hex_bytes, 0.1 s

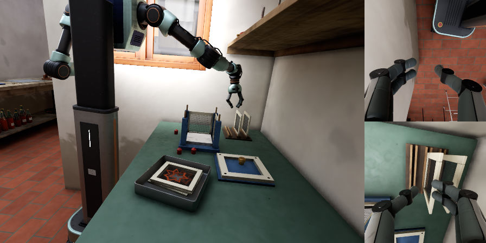R 375 236 1265, 16 99 -1, 98 -15 8, 23, tips 0 -21 146, 12 19 146, -12 19 147. L -571 233 1363, -2 100 3, -15 2 -99, 32, tips 0 25 145, 12 -24 147, -12 -24 147. Base. Camera 437, 2 28 96, 100 -7 0

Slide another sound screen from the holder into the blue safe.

7B98568397F77F588FD1F8008008008008008008008008008027FC801800800800BE7800800800800800800800800800800800800
